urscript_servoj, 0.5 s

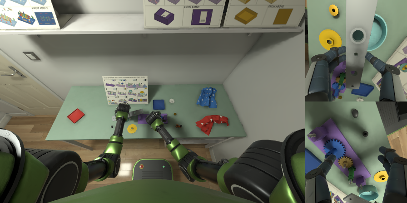R joints -34 2 84 -37 -68 -112, 467 -29 887, 0 0 -100, -90 43 0, 104, tips 0 -59 147, 12 62 147, -12 62 147. L joints -3 1 87 -16 -52 -155, 535 222 901, -1 0 -100, 96 29 -1, 42, tips 0 29 145, 12 -30 146, -12 -30 146. Torso joints 803. Base. Head 0 57. Camera 102 0 1796, 54 0 -84, 0 -100 0
servoj([-0.6010, 0.0386, 1.4635, -0.6393, -1.1853, -1.9469]) # right
rq_move(44) # right
set_thumb([0.000, -0.059, 0.147]) # right
set_index([0.012, 0.062, 0.147]) # right
set_middle([-0.012, 0.062, 0.147]) # right
servoj([-0.0494, 0.0217, 1.5244, -0.2785, -0.9006, -2.6971]) # left
rq_move(169) # left
set_thumb([0.000, 0.029, 0.145]) # left
set_index([0.012, -0.030, 0.146]) # left
set_middle([-0.012, -0.030, 0.146]) # left
set_torso([0.803])
set_base([0.000, 0.000, 0.0000])
set_head([0.0010, 1.0002])

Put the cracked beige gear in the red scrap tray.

servoj([-0.5790, 0.2517, 1.1626, -0.6609, -1.0986, -1.9082]) # right
rq_move(120) # right
set_thumb([0.000, -0.041, 0.140]) # right
set_index([0.012, 0.042, 0.144]) # right
set_middle([-0.012, 0.040, 0.141]) # right
servoj([-0.0501, 0.0178, 1.5313, -0.2786, -0.9026, -2.6971]) # left
rq_move(199) # left
set_thumb([0.000, 0.014, 0.141]) # left
set_index([0.012, -0.016, 0.143]) # left
set_middle([-0.012, -0.016, 0.143]) # left
set_base([0.000, 0.000, -0.0002])
